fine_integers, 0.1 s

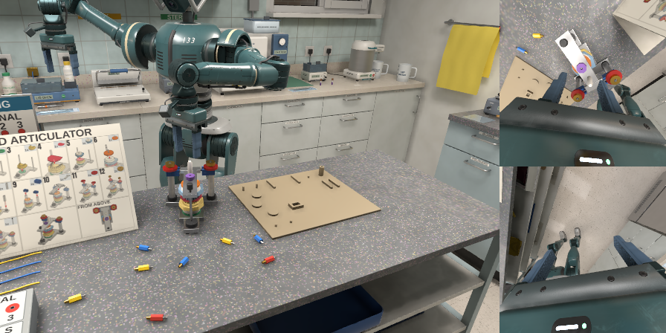R 375 -300 342, 0 0 -100, 0 -100 0, 110. L 528 303 214, -1 0 -100, -24 -97 0, 58. Base. Camera 1299 813 600, -83 -35 -43, -40 92 3
37516,-30032,34165,-31400,-11,9,11000,52799,30348,21441,-31158,3757,191,5828,0,0,0

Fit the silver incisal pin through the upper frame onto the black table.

37508,-30045,34141,-31401,-9,4,11000,47344,26642,21841,-31197,3757,288,7029,-3,-1,0
